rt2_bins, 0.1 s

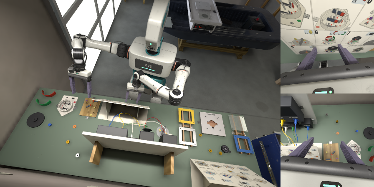R 488 -353 327, 48 7 -88, 2 -100 -6, 103. L 317 -65 115, 33 -9 -94, 29 -94 19, 80. Base. Camera 837 113 1112, -52 -11 -85, -30 95 6

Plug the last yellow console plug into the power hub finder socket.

0 128 127 128 128 128 128 50 129 122 125 127 126 128 96 128 128 128
